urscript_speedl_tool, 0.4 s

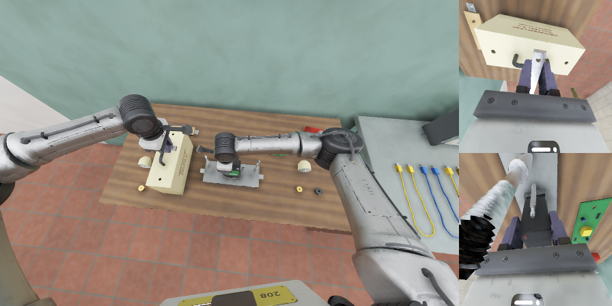R -14 611 216, -1 100 0, 11 0 99, 47. L -224 479 239, 0 100 0, -11 0 -99, 17. Base. Head -7 66. Camera 738, 0 91 41, 100 0 0

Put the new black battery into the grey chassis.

speedl(in_tool([0.001, -0.002, 0.017, 0.00, -0.01, 0.00]), a=5) # right
rq_move(155) # right
speedl(in_tool([0.000, 0.000, 0.000, 0.00, 0.00, 0.00]), a=5) # left
rq_move(255) # left
set_base([0.000, 0.000, 0.000])
set_head([0.00, 0.00])
